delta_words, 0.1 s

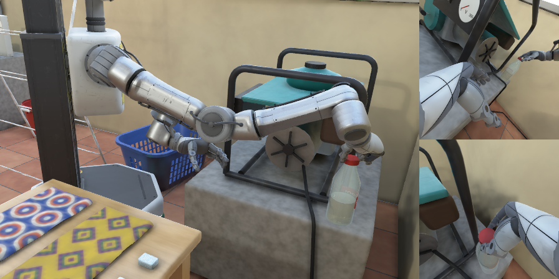R 435 416 921, -8 82 57, 99 0 14, 24, tips 14 22 134, 15 75 135, 7 49 67, -11 47 60. L 27 521 1064, 47 37 -80, -86 0 -51, 93, tips 10 3 134, 25 -106 136, 6 -106 135, -11 -106 131. Camera 631, 2 38 93, 100 -4 0

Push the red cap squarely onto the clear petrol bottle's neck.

R down 7 tipaway 0 close 15t503537487i507464486m500499501r500500500 L right 0 close 1t500500500i500500500m500499500r500500500
